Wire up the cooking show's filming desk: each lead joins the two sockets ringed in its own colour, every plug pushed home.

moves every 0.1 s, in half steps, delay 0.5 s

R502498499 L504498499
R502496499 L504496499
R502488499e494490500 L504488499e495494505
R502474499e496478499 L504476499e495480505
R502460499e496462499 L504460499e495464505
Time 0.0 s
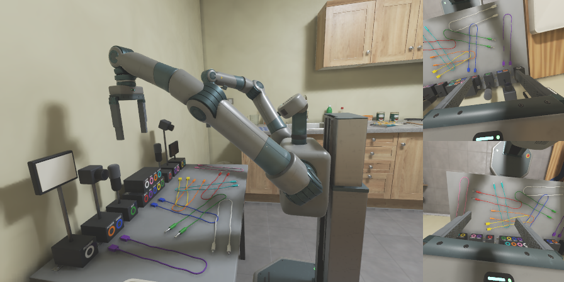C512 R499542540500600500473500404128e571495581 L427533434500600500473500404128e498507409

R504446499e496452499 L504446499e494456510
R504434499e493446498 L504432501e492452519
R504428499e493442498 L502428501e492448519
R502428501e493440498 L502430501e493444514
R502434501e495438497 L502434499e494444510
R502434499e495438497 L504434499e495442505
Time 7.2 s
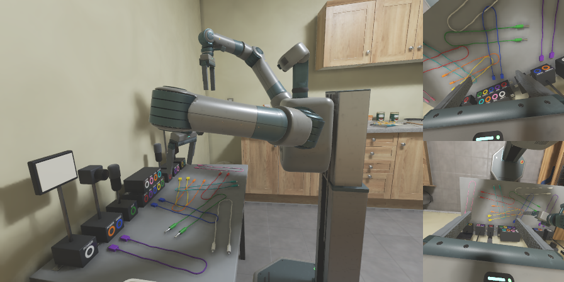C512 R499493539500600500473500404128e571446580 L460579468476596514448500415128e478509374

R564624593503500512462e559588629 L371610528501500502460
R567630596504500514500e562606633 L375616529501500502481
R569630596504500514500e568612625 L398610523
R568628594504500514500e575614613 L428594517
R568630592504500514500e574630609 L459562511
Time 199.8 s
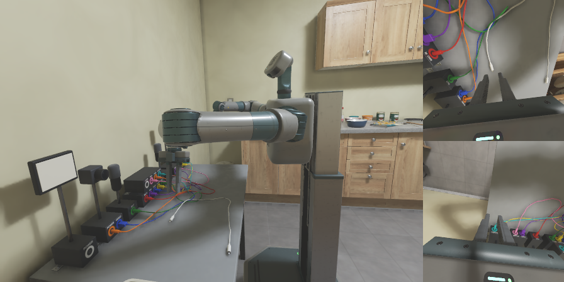C512 R501581620471596505483500402023e590527664 L453604453495596472598499480028e478525390

L500500498
hold
hold
hold
hold
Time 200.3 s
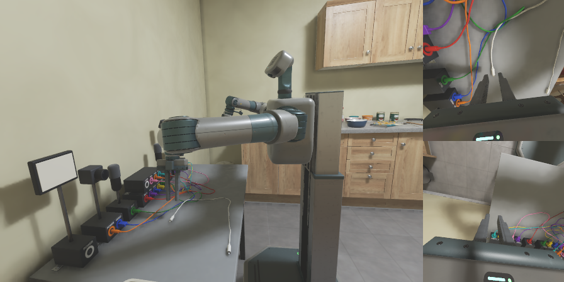C512 R518576620472596505484500401023e605531664 L452610453496596473599500485028e478528391

L502498496
R502498494 L500500494
hold
hold
hold
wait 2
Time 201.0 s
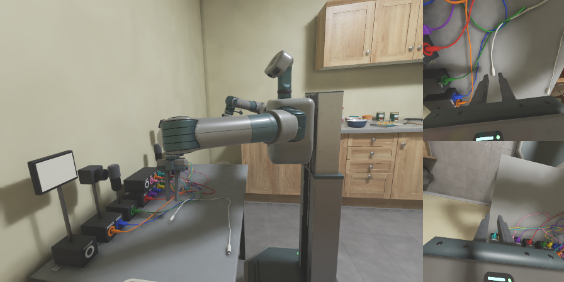C512 R518576620473596505484500401023e605531664 L452610453496596473599500485028e478528391

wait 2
L500526488500502500500
L499552480500504500500
L497574474
R500498498 L497578474
L499568478
L501556484
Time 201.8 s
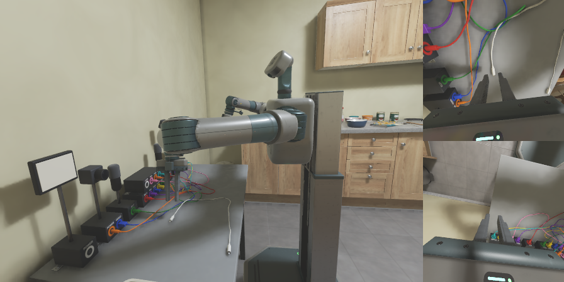C512 R518576620473596505484500401023e604531664 L452610452496596473599500485028e478528390

L500540488
L500528490
hold
hold
hold
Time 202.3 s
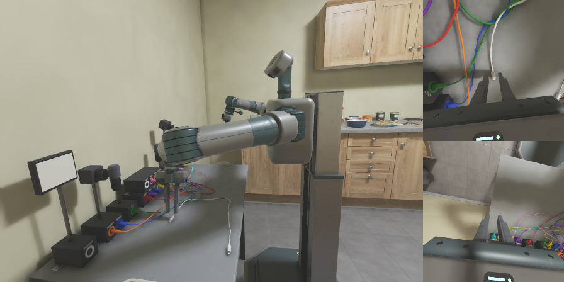C512 R518576620473596505484500401023e604531664 L451624448496596473599500483028e479536388

hold
L500500498500500500472
hold
hold
hold
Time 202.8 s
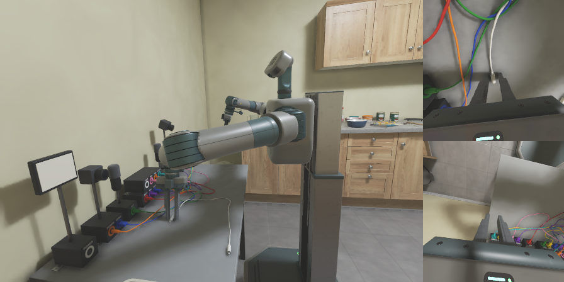C512 R518577620473596505484500401023e604531664 L451628447495596473599500483028e479538388

L502498500
hold
L502492500
L502462498500504500500e500474498
Re498498500 L502422498500510500500e504452492
L502384498500534500500e511428480
L502360500500562500500
L496352510500586500500
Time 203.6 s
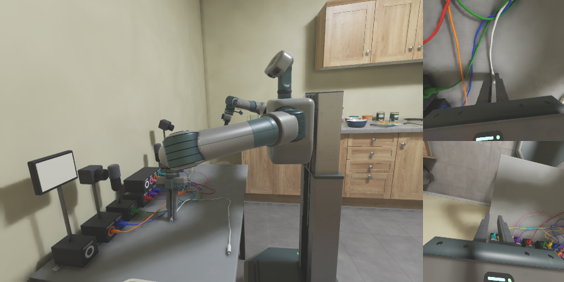C512 R518577620473596505484500401023e604531664 L451628447496596473599500483010e479538388

L489358526500598500500
L476382551498604500500
L463410579498608500500
L452446602498610500500e478470545
L446474618500610500500e472484555
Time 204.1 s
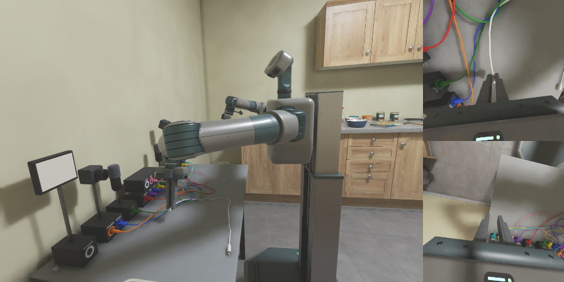C512 R518577620473596505484500401023e604531664 L451611447490596474593500464010e482526384

L442496626502608500500
L438512626502604502500
L430538616502592502500
L423562599502576502500
L421574571502550502500
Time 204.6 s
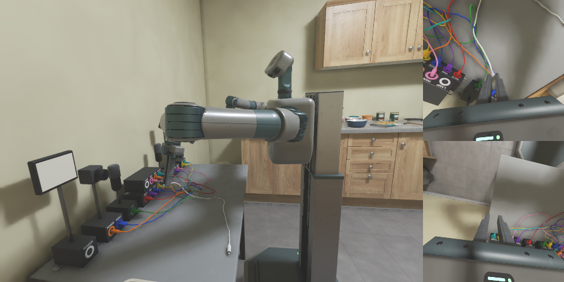C512 R518576620473596505484500401023e604531664 L445591460476596486548499412010e481517388

L430570544502528502500
L451550520
hold
hold
hold
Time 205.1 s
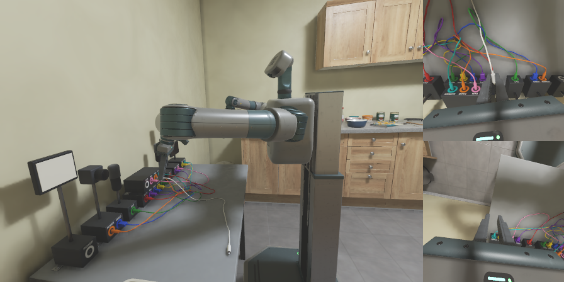C512 R518577620473596505484500401023e604531664 L431597482473596503487500401010e474523400

hold
hold
hold
hold
hold
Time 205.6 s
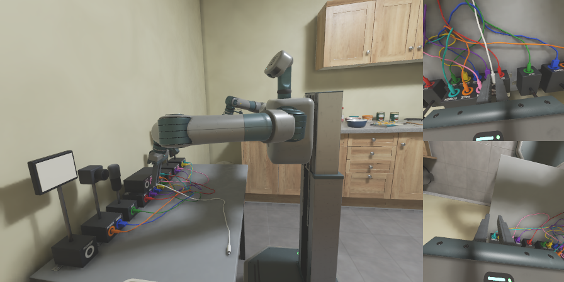C512 R518576620473596505484500401023e604531664 L423605487473596506479500402010e472527404

L494498500
L486500502500500498500
L480500503
L474500503
L464498505
L456498506
L460498507
L470498503
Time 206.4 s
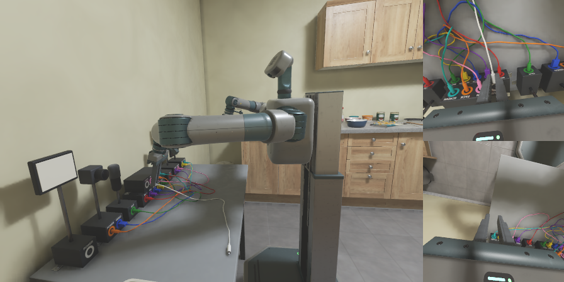C512 R518576620473596505484500401023e604531664 L422605487473596506479500402010e472527404

L482498501
L492498498
L498498496
L504498496
L504498496
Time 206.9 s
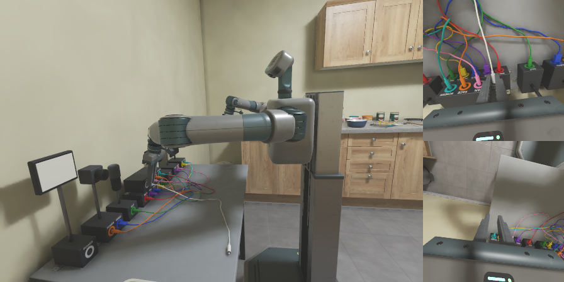C512 R519576620473596505484500401023e604531664 L418605488476597505479500402010e471528409

hold
hold
hold
hold
hold
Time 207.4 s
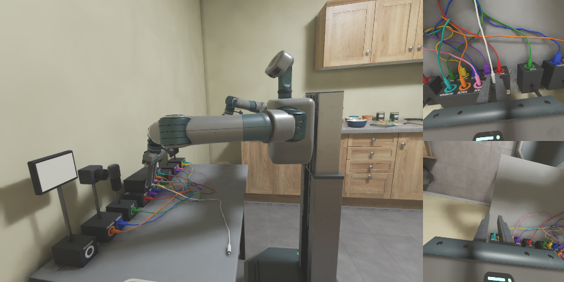C512 R518577620473596505484500401023e604531664 L418605488475597506479500402010e471528408

hold
L504496496
hold
hold
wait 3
L504496496498498500513
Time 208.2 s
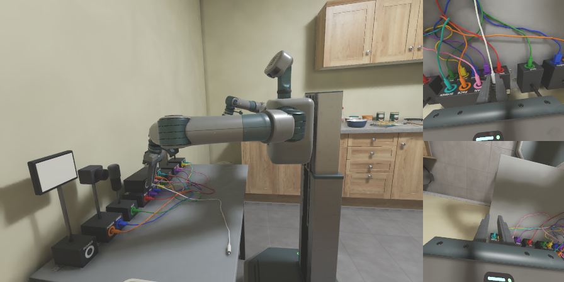C512 R518577620473596505484500401023e604531664 L418605488474596506479500402010e471528407

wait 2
L502500498500500500500
L510482496
L526450491e506464488
L557424478500486500500e513448474
L595418463500462500500
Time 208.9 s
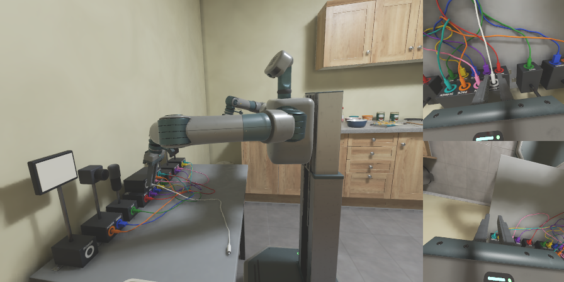C512 R518576620473596505484500401023e604531664 L418605487473596505479500402023e471527407

L626434450500436500500
L642456443500418500500
L648476437500406500500
L650488437500402498500e511474484
L652492435500402498500
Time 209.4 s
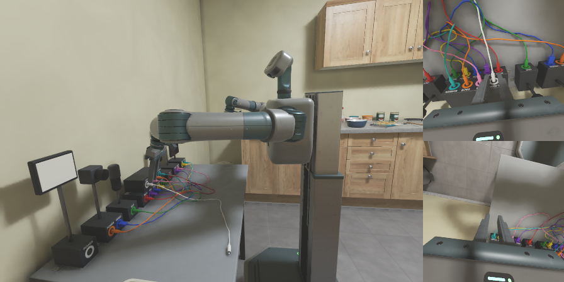C512 R518577620473596505484500401023e604531664 L423598486473596505482500402023e472523405

L654494435498404498500
L646494439498420498500
L626496446498442498500
L593496459
L557498474500484498500
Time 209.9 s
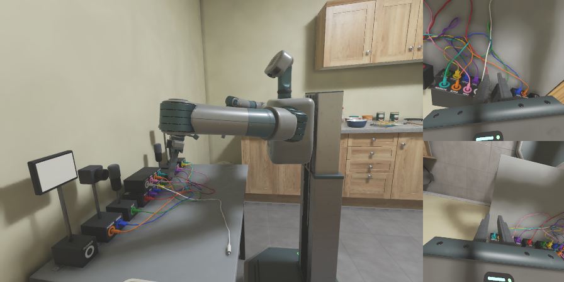C512 R518577620473596505484500401023e604531664 L452590475475596489542501409023e476515398

hold
hold
hold
hold
hold
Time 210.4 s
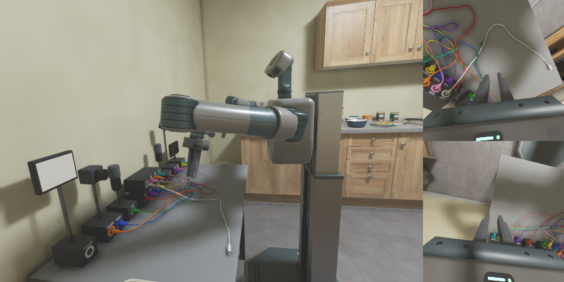C512 R518576620473596505484500401023e604531664 L475590466481596480572500431023e478513395

hold
L500500498
hold
L500500500
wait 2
B498503500
B494511499
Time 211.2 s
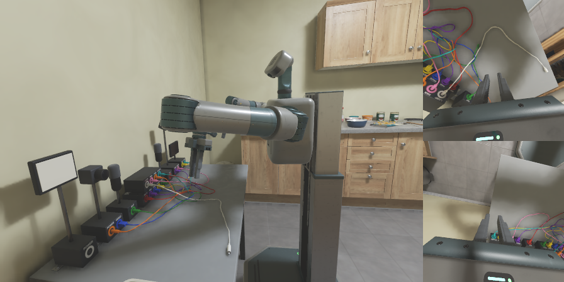C512 R518577620473596505484500401023e604531664 L476590465482596480573500432023e478513395

B487522497
B480534495
B474544494
B470552494
L502498496500500500500 B468556493
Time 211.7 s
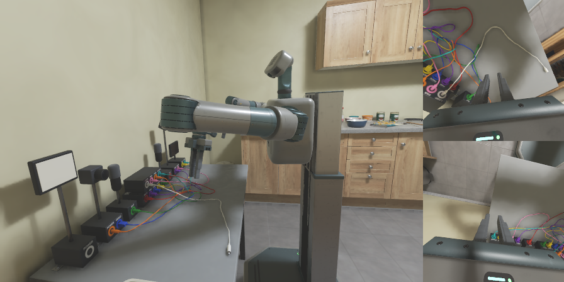C512 R519577619473596504484500401023e605531662 L476590465482596480573499432023e478513394

L500500500 B467557493
B468556493
B471552494
B475545494
B480535495
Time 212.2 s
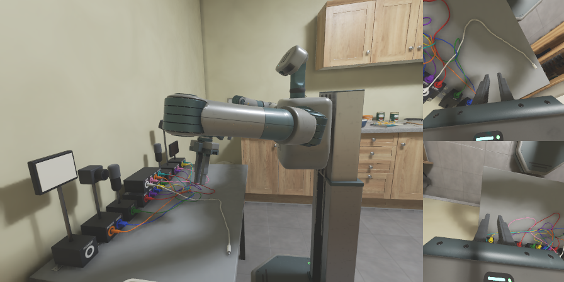C512 R531576595473596505482500402023e617531637 L485590441481596481572500430023e485513371

B485524497
B493512499
hold
hold
hold
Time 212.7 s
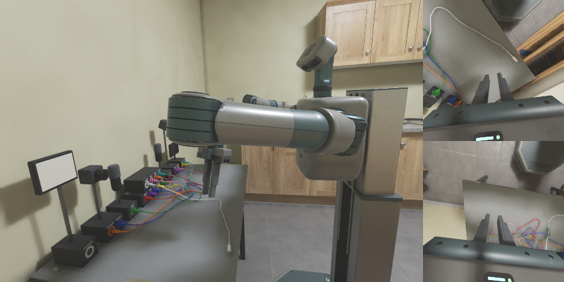C512 R543576569473596506480501402023e631531610 L493590416481596481570500429023e492514347

hold
hold
hold
hold
hold
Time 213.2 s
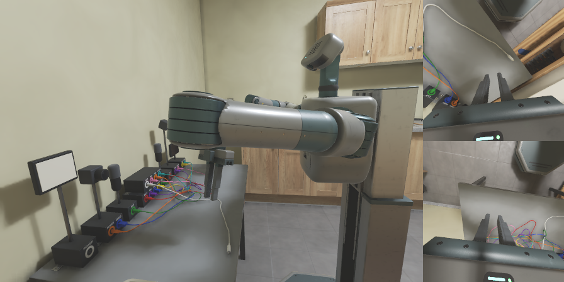C512 R544577567474596506479500402023e632531607 L494590415481596481570499429023e493514344

hold
hold
hold
L518514486500486500505
L536530476500468500500
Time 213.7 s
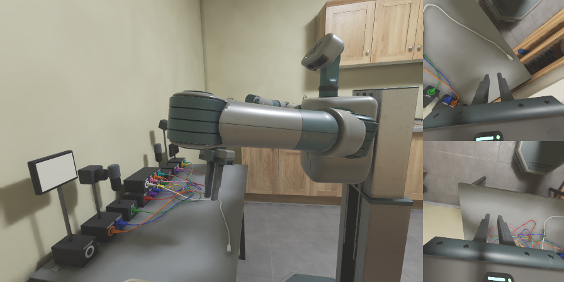C512 R544577566473596506479500402023e632531606 L494590414481596481570499429023e493513344

L550546463500442500500
L558556457500420500500
L558562455500406500500e498544488
L554566457500404500500e502544484
L544568462500426500500
L532566466500454500500
